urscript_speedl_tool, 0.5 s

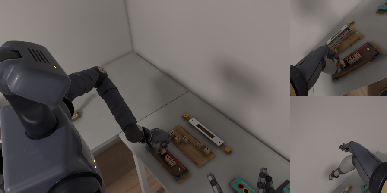R 146 573 332, 9 -3 100, 98 -20 -9, 96, tips 15 -12 123, 21 106 124, 4 106 125, -13 107 122, -28 104 102. L -37 991 733, 2 100 5, -82 5 -57, 6, tips 16 -31 124, 16 -60 126, 6 -44 67, -10 -42 60, -22 -40 54. Camera 1878, -8 67 74, 99 12 0

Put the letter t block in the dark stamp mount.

speedl(in_tool([0.000, 0.000, 0.000, 0.00, 0.00, 0.00]), a=5) # right
rq_move(0) # right
set_thumb([0.000, 0.000, 0.000]) # right
set_index([0.000, 0.000, 0.000]) # right
set_middle([0.000, 0.000, 0.000]) # right
set_ring([0.000, 0.000, 0.000]) # right
set_little([0.000, 0.000, 0.000]) # right
speedl(in_tool([-0.001, 0.002, 0.038, 0.00, 0.00, 0.00]), a=5) # left
rq_move(255) # left
set_thumb([0.000, 0.000, 0.000]) # left
set_index([0.000, 0.000, 0.000]) # left
set_middle([0.000, 0.000, 0.000]) # left
set_ring([0.000, 0.000, 0.000]) # left
set_little([0.000, 0.000, 0.000]) # left
